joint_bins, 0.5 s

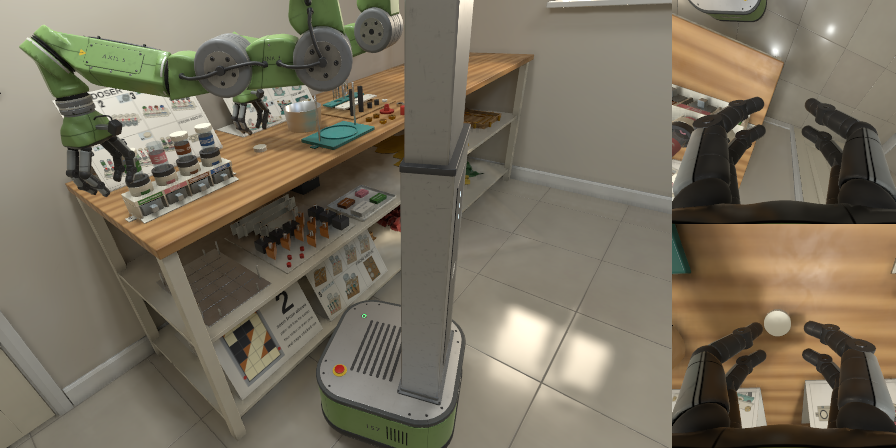R joints 4 -3 64 39 137 124 62, 542 -230 936, -1 1 -100, 34 94 0, 45, tips 19 -31 146, 18 30 146, -18 30 147, -18 -30 146. L joints 21 -9 87 27 49 -133 -62, 503 361 1018, 0 0 -100, 0 100 0, 45, tips 19 30 146, 18 -30 147, -18 -30 146, -18 31 146. Torso joints 805. Base. Camera -243 852 1333, 36 -77 -53, -92 -37 -9

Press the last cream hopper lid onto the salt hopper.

132 133 110 129 139 110 134 92 128 128 128 128 128 128 128 128 128 128 128 128 128 128 128 128 128 128 128 91 128 128 128 128 128 128 128 128 128 128 128 128 128 128 128 128
